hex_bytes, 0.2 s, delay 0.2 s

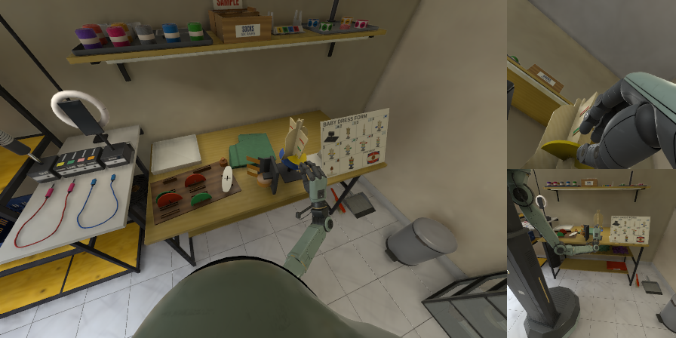R 232 578 533, -28 -9 96, 7 -100 -7, 13, tips 19 40 149, 31 72 150, 8 72 150, -14 48 79. Base. Head -11 48. Camera 1543, 0 74 67, 100 0 0

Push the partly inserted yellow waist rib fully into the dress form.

86D85B7C397876F6F2E2D800800800800800800800800800800800800800800800800800
